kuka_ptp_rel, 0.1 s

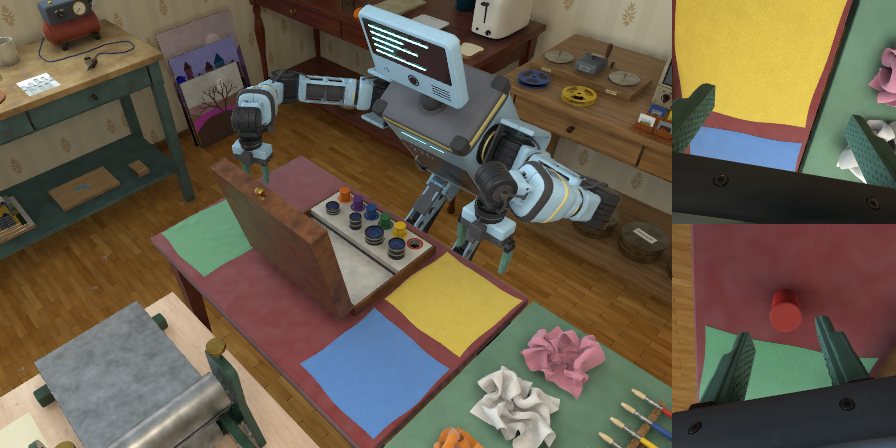R joints 137 47 -89 84 97 -100 13, 591 -316 99, 1 1 -100, -41 91 0, 52. L joints 153 66 -88 95 104 -115 30, 481 419 202, 1 0 -100, 5 100 0, 110. Torso joints 261. Base. Camera 1316 864 1126, -49 -56 -67, -72 69 -4

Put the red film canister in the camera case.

R: PTP_REL {A1 -0.26, A2 0.04, A3 -0.03, A4 0.17, A5 -0.13, A6 0.25, A7 0.11}
